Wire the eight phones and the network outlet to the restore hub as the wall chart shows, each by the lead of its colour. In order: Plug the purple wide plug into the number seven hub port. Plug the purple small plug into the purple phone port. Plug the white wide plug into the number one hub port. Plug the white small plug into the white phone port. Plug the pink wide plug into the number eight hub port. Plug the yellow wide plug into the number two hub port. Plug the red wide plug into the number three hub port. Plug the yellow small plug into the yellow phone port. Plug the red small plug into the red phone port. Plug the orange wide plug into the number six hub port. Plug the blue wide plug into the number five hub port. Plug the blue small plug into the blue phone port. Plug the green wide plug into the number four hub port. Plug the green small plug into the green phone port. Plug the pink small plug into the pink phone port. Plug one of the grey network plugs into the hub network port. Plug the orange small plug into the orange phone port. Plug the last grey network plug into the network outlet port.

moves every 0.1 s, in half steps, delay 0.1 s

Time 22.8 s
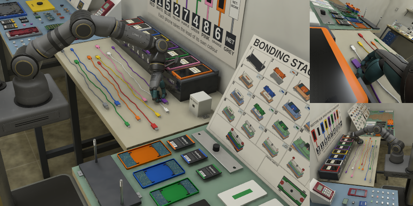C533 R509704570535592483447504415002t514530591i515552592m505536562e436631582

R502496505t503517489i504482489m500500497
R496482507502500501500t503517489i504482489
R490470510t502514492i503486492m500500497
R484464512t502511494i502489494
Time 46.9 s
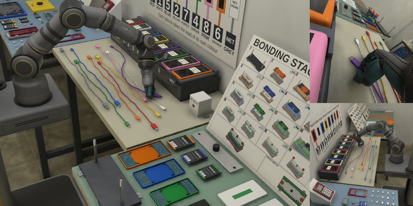C533 R500704578521598501481505402007t515525590i515553591m505536562e428621580

R502502501
Ri501495500
Rt500502500i501495500
Ri501495500
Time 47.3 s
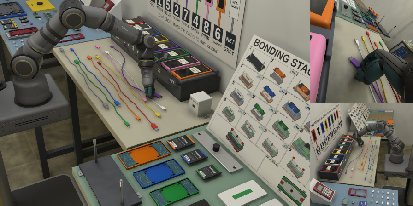C533 R500704578521598501481505402000t515530590i516548592m505536562e428621580

Rt500503500i500495500
Rt500503500i500495500
Rt501506496i501493496m500500499
Rt502515491i503486490m501500498
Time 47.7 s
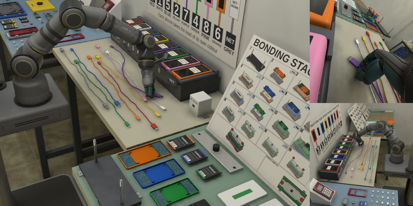C533 R500704578521598501481505402000t515531591i516545592m505536562e428621580

Rt503520486i504481485m501500497
Rt503518489i504483488m500500497
Rt503518489m500500497
R500498500t502514492i503486491m500500497
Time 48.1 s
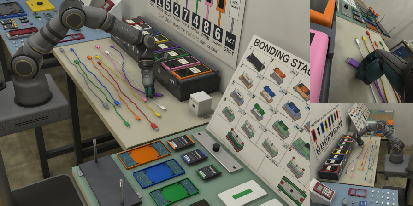C533 R500704578521598501481505402000t515533589i516544591m505536558e428621580

R500486500t501511494i502489493
R497472505500498500500i502489494m500500497
R487458523498486499500t501508496i502491495
R475452545498474499500m500500498
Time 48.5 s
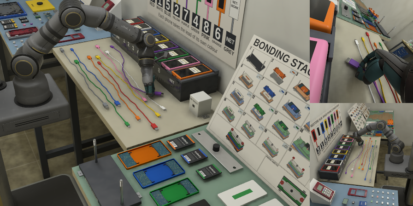C533 R499701579521598501483505402000t515533590i516545591m506536555e426619580

R463460566497458498500t501509495m500501498
R454472578495446497500t501510495i502490494
R451482585495438497500t502512493i503488492m500501499
R451488585496436495500t502514492i503487491
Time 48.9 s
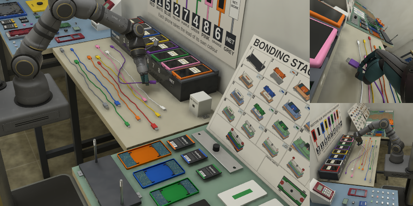C533 R493695590522597504507503400000t515533590i516545591m506537553e419613582

R459492587497438496500t502516490i503485489m500501500
R470498582497444496500t503518489i504483488
R492508569498460499500t503519487i504482486
R510514547500476500500t502516490i503485489
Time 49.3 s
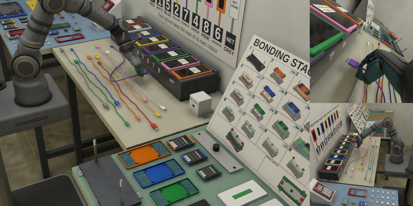C533 R486694606522597510543500410000t515533590i516545591m506538553e409608584

R518514526t502511494i503488493m500500499
R514510512t501509496i502491495e517510498
R507504504501498498500
Rt501509495
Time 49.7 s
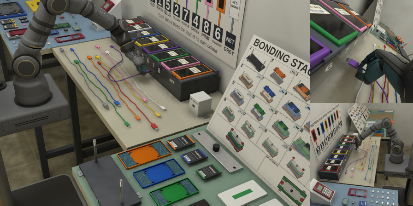C533 R489696609521597512548501412000t515533590i516545592m506538552e412609585

hold
hold
hold
hold
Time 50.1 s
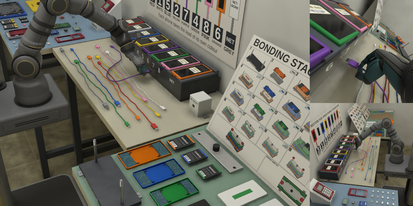C533 R489696609521597512548500412000t514533590i516545592m506538552e412610584

hold
hold
hold
hold
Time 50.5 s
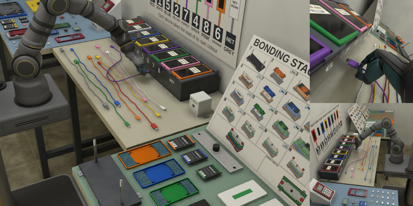C533 R489696609521597512548500412000t514533590i516545592m506538552e412610584

R506496501500504500500
R510492503502508501500
R513492505502510501500
R512494507
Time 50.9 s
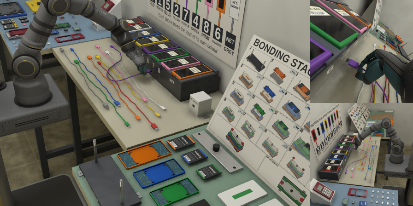C533 R490696609521597512546501411000t514533590i516545592m506538552e413610584

R512496507
R510498506
hold
R505500503t502510494i502489493m500500501
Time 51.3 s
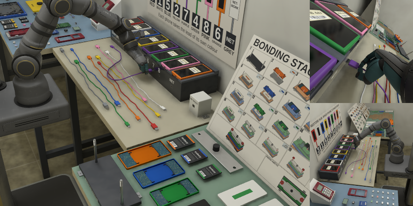C533 R491695610521597512544501410000t514533590i516545592m506538552e414611585

R505500503t503512493i503488492
Rt503514491i503486490
Rt504516490i503484489
R503500502t504518488i504482486
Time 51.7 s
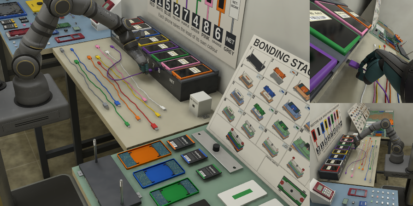C533 R491695610522597512544501410000t513533590i516545591m506538553e414611585

R497500498t505519487
R491500495
R492502493
Rt504515490i503485489
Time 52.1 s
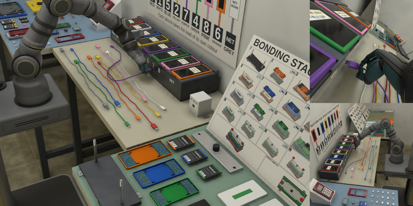C533 R491695610522597512544501410000t513534589i516544591m506538553e414611585

R502502497t503511494i502488493m500500499
R506500501t503508496i502491495
R510500503
R511500504t503509495
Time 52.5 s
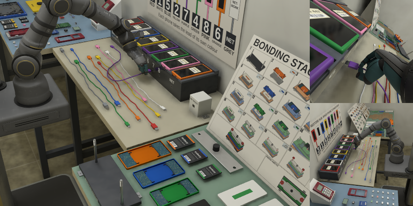C533 R491696610522597512544501410000t513533590i516544592m506538552e414611585

hold
hold
R503500502t503510494i502489493m500500501
Rt504512493i503488492
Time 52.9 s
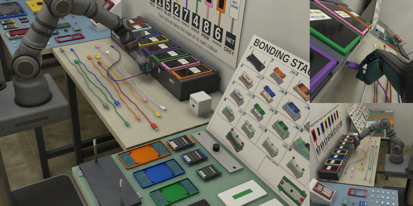C533 R492696610521597512544501410000t512533590i516544592m506538552e415611585

Rt504514492i503486490
Rt505516490i504484488
R502500501t505519488i504482486
R498500499t505519487i504481485
R495500497
R493498496
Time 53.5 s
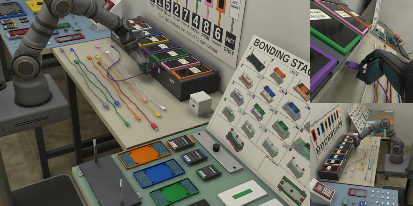C533 R492696610522597512544501410000t512534590i516544592m506538553e414611585

R493498496t505516490i503485488
Rt504512493i502488492m500500499
R497500498t505509495i502491494
Rt505506497i501494497m499500500
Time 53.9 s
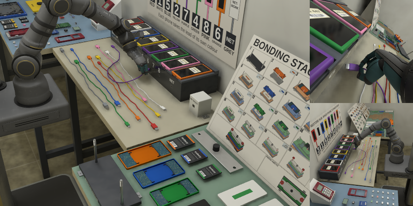C533 R491696610522597512544501410000t511534590i516543591m506538552e414611585

Rt504504498i500497498m500499502
Rm500499504
hold
hold
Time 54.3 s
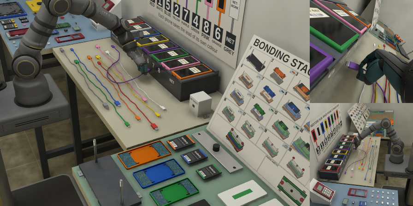C533 R490696609522597512544501410000t511533590i516544592m505537555e413611585

R490510492503506504500i501496498m500500502
R480522487503512506500m500500502
R476532486502516508500
R479536488502518508500
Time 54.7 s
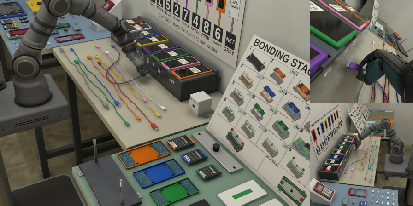C533 R488698608520597512540503408000t511533590i516544592m505537557e413611585

R486534492502514505500
R494526494
R497516498
hold
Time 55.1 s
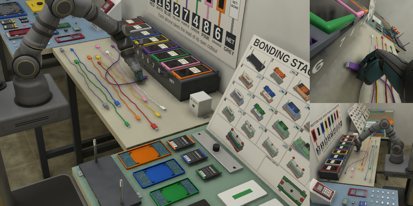C533 R486703607518598511533505406000t511533590i516544592m505537557e416612585

R500502500
hold
hold
Rt503503498i500497498m500500501
Rt503498499i499503499m500500503
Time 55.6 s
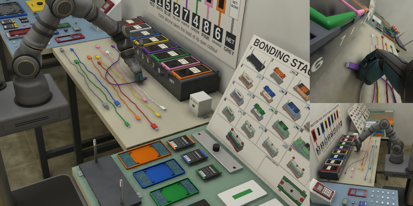C533 R486704607518598511533505406000t511533590i516544592m505537557e416612586

Rt503493500i498510500m500500502
Rt503491501i499512500m500500502
Rt502492501i499510501m500500502
Rt500496500i499504500
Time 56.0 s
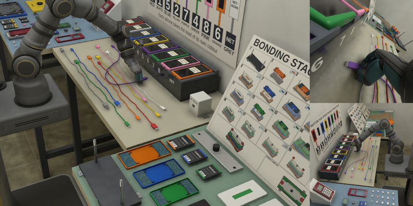C533 R486704607518598511533505406005t514527590i515552591m505537560e416612586

Rm500500502
hold
hold
hold
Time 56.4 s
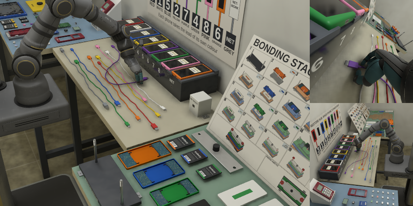C533 R486704607518598511533505406010t514523590i514556591m505537562e416612586

hold
hold
hold
hold
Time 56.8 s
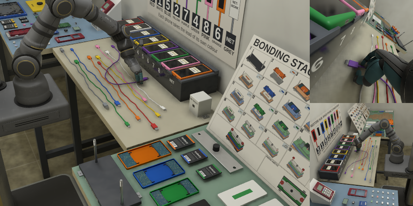C533 R486704607518598511533505406010t514523590i514556591m505537562e416612586

R503498499500490500500t500501500i500498500
R503498499500482500500t501507498i501493498m500500498
R504498497500472500500t500502499i500498499m499500500
R504500497500470500500t501508497i501493497m500500498
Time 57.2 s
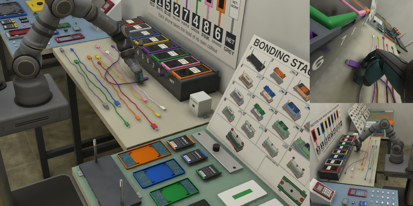C533 R486704607518598512537505407008t514525590i515554591m505537562e415612585

R504500497500468500500t500498501i500502501m500500501
R505500498500468500500
R505500498502468501500i499504502
R505500498500470500500
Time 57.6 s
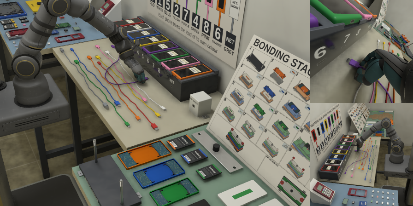C533 R487704607515598515555505417006t515526590i515553591m505537562e412610583

R503502499500478500500
R501504498500488500500
R501504498500494500500
R501504498
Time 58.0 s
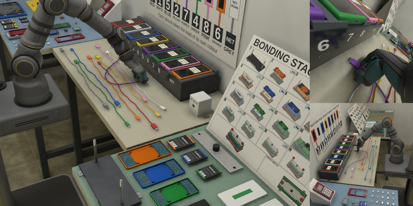C533 R487704607513598517565505424007t515525590i515553591m505537562e411609582

hold
hold
Rt500502500i500498501
R500500500t500505501i500496501
hold
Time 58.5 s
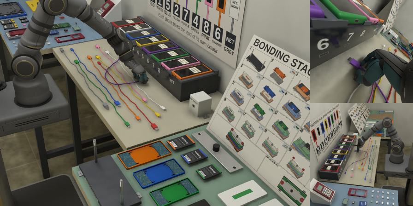C533 R487704607513598517566505425006t515526590i515552591m505537562e411609582

Rt500503500i501495500
Rt500503500i501495500
Ri501495500
Rt500503500i500495500
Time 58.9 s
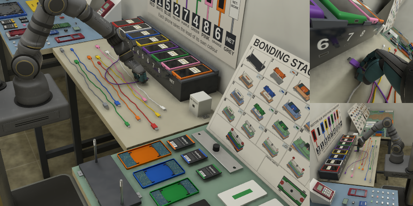C533 R487704607513598517566505425000t515530591i516547592m505537562e411609582

Rt500502498i500497498
Rt501511493i502489493m500500498
Rt503518488i504483487m500500497
R503496499t502516491i503485490
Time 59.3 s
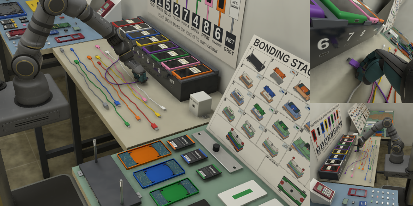C533 R487704607512598517566505425000t515532590i516544591m505537560e411609582

R501488498t501511494i502490494m500500497
R500470500t501508496i502492496
R497452501501506498500t501509496m500500497
R493444501502522497500
